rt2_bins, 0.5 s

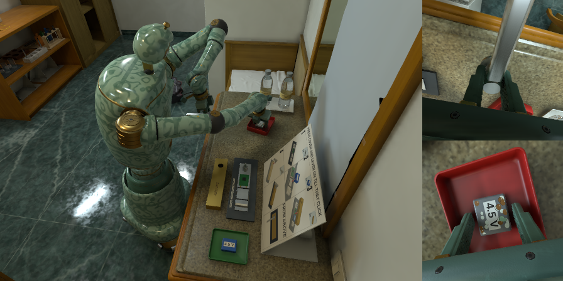R 609 179 23, 17 33 -93, 90 -44 1, 55. L 347 85 127, 23 -2 -97, 6 100 0, 22. Base. Camera 484 -907 930, -10 72 -69, 99 10 -3

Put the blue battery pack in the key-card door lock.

0 125 111 180 123 131 133 128 128 128 128 128 128 128 255 128 128 128
